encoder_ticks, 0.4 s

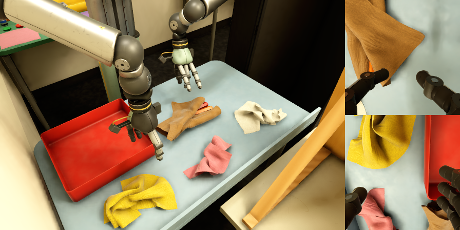R joints 74 38 -100 83 -64 -14 -47, 563 -237 141, 9 0 -100, -100 -1 -9, 95, tips 0 -57 145, 23 55 147, 0 55 147, -23 55 147. L joints 43 32 -87 116 -71 -58 147, 353 64 112, 25 -11 -96, -95 18 -27, 36, tips 0 28 145, 23 -103 129, 0 -26 146, -23 -103 129. Torso joints 914. Base. Camera 974 -440 714, -58 41 -70, 60 80 -2
2886,2477,905,2991,1319,1889,1511,95,0,-57,145,23,55,147,0,55,147,-23,55,147,2540,2412,1063,3363,1245,1391,3721,36,0,28,145,23,-103,129,0,-26,146,-23,-103,129,914,0,0,2048

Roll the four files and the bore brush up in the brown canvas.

2885,2477,905,2991,1319,1889,1511,96,0,-57,145,23,55,147,0,55,147,-23,55,147,2564,2509,1137,3335,1301,1537,3639,36,0,28,145,23,-103,129,0,-25,146,-23,-103,129,914,0,0,2048
